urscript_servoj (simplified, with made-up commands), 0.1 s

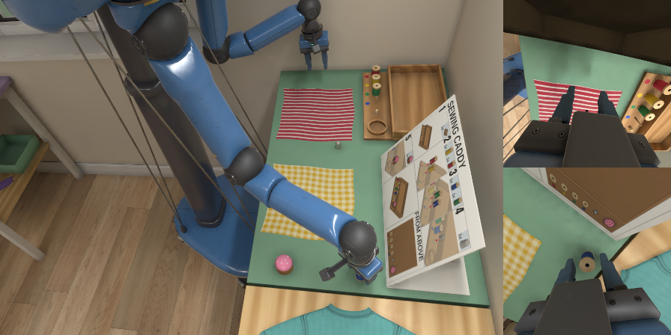R joints 33 19 77 8 -94 -78, 499 -445 38, 10 11 -99, 72 -69 0, 48. L joints 17 -14 125 2 -105 74, 348 289 91, 10 0 -99, 99 1 10, 45. Torso joints 693. Base. Camera 432 -854 1026, -21 58 -79, 98 15 -15
right: servoj([0.5688, 0.3262, 1.3425, 0.1448, -1.6421, -1.3628])
right: rq_move(125)
left: servoj([0.2916, -0.2503, 2.1786, 0.0302, -1.8313, 1.2941])
left: rq_move(133)
set_torso([0.693])
set_base([0.000, 0.000, 0.0000])

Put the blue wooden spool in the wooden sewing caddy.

right: servoj([0.5688, 0.3259, 1.3436, 0.1449, -1.6432, -1.3624])
right: rq_move(199)
